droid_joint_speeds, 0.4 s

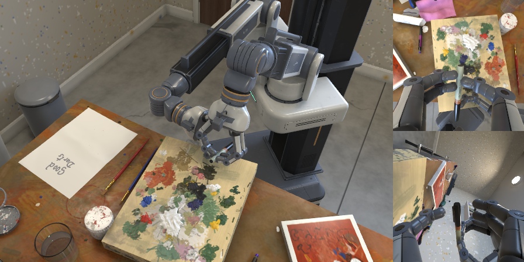R joints -44 91 213 89 -82 -115, 357 469 138, -60 80 -2, -36 -25 90, 46, tips 0 -31 132, 12 32 136, -12 32 136. L joints 45 123 65 1 -98 89, 416 530 170, 31 28 -91, 69 -72 1, 4, tips 0 12 130, 12 -9 131, -12 -9 131. Torso joints 521. Camera 586 1023 836, -16 -65 -74, -97 25 -1

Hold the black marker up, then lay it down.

[0.18, 0.02, -0.132, 0.11, 0.41, 0.59, 0.40, 0.000, -0.021, 0.017, 0.000, 0.018, 0.010, 0.000, 0.018, 0.010, 0.24, -0.12, 0.090, 0.07, -0.18, -0.21, 1.00, 0.000, 0.000, 0.000, 0.000, -0.002, 0.001, 0.000, 0.000, 0.000, 0.000]
